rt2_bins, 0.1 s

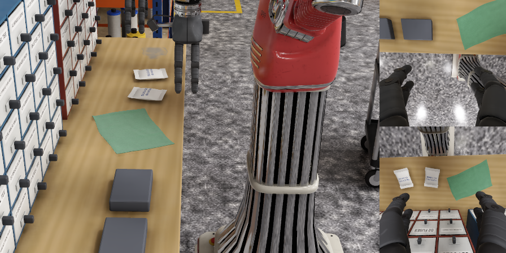R 462 62 1116, 0 0 -100, 0 100 0, 126, tips 18 -74 147, 18 74 147, -18 74 147, -18 -74 147. L 317 425 1103, 0 0 -100, 0 -100 0, 124, tips 18 70 147, 18 -70 147, -18 -70 147, -18 70 147. Camera 310 1792 1675, 0 -89 -46, -100 -1 2

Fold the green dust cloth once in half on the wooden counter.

0 124 112 128 128 128 128 0 128 128 128 128 128 128 128 128 128 128 128 128 128 128 128 128 128 128 40 128 126 128 128 131 128 128 131 128 128 125 128
